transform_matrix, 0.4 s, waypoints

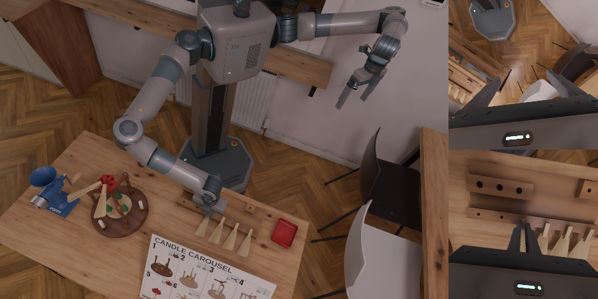R 585 -350 47, -3 3 -100, 76 65 0, 11. L 500 318 405, 0 0 -100, 0 100 0, 128. Base. Camera 1006 -607 1185, -50 33 -80, 44 89 10
right matrix: -0.653 0.757 -0.031 0.585 0.756 0.654 0.034 -0.350 0.046 -0.001 -0.999 0.047; gripper: 0.011
left matrix: -1.000 0.000 -0.003 0.500 0.000 1.000 -0.001 0.318 0.003 -0.001 -1.000 0.405; gripper: 0.128
base: 0.000 0.000 0.000

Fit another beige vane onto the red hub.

right matrix: -0.410 0.912 -0.019 0.551 0.912 0.410 0.031 -0.408 0.036 -0.005 -0.999 0.183; gripper: 0.007
left matrix: -1.000 0.000 -0.003 0.499 0.000 1.000 -0.002 0.318 0.003 -0.002 -1.000 0.405
